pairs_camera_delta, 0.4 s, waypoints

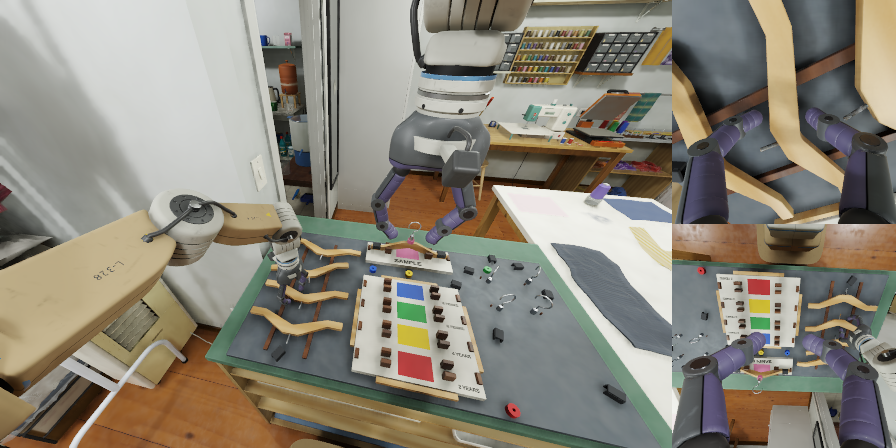R 102 11 299, 0 78 62, -98 -12 15, 35, tips 0 -26 146, 0 26 146. L -131 221 711, 0 78 63, 57 -51 64, 42, tips 0 29 146, 0 -29 147. Base. Head 11 38. Camera 652, 0 -78 -62

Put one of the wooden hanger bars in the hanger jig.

R: rotation rx=+0.1 ry=+0.0 rz=+0.0 grip=+1 thumb thumb_x=+0 thumb_y=+0 thumb_z=+0 index index_x=+0 index_y=+0 index_z=+0 | L: position x=+0 y=+1 z=+1 grip=-20 thumb thumb_x=+0 thumb_y=-11 thumb_z=-1 index index_x=+0 index_y=+11 index_z=-1 | base forward=+0 left=+0 turn_left=+0.0
